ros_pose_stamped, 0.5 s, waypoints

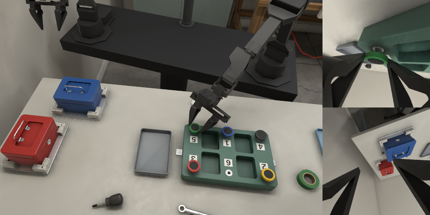R 395 -413 234, 53 13 -84, -16 99 6, 66. L 549 210 65, 62 -34 -71, 47 88 -1, 42. Camera 1025 224 748, -60 -18 -78, -31 95 2
right_pose: {position: {x: 0.3951, y: -0.4133, z: 0.2338}, orientation: {x: -0.071, y: 0.956, z: 0.050, w: 0.281}}
right_gripper: {position: 0.0660}
left_pose: {position: {x: 0.5494, y: 0.2101, z: 0.0649}, orientation: {x: 0.224, y: 0.897, z: -0.098, w: 0.367}}
left_gripper: {position: 0.0421}

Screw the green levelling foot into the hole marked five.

right_pose: {position: {x: 0.3950, y: -0.4128, z: 0.2339}, orientation: {x: -0.070, y: 0.957, z: 0.049, w: 0.278}}
left_pose: {position: {x: 0.5440, y: 0.2099, z: 0.0656}, orientation: {x: 0.222, y: 0.899, z: -0.096, w: 0.366}}
left_gripper: {position: 0.0411}
